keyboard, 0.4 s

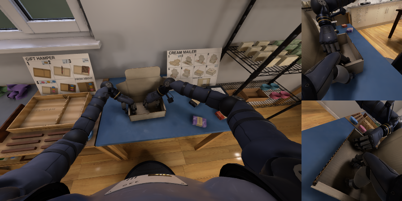R 8 594 406, -1 100 0, -99 -1 -16, 48, tips 13 16 124, 21 79 125, 4 79 125, -12 79 122, -28 81 110. L -135 579 342, 11 87 -49, -99 4 -14, 5, tips 13 -37 123, 21 -57 124, 4 -57 124, -12 -60 121, -28 -56 109. Base. Head -5 52. Camera 611, 0 79 62, 100 0 0

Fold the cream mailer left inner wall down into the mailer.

R> z3 thumb 0 0 1 L> a2 r11 w6 i9 q1 z5 thumb -4 17 5 index 0 -10 3 middle 0 -5 2 ring 0 -2 0 little -1 -4 0
